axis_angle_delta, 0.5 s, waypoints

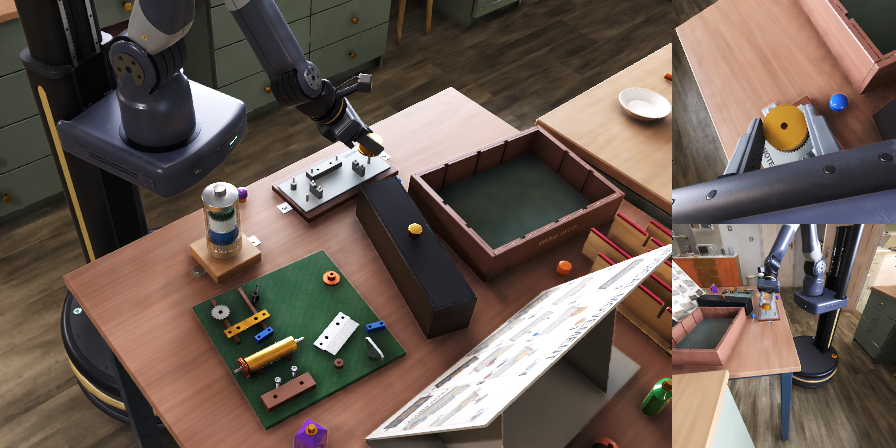R 466 145 917, 43 54 -72, 78 -62 0, 43. Base. Camera 885 -810 1745, -31 62 -72, 87 50 5

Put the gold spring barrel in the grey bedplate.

position: 0.0 0.0 -0.9; gripper: 3.3
base: 0.0 0.0 0.0
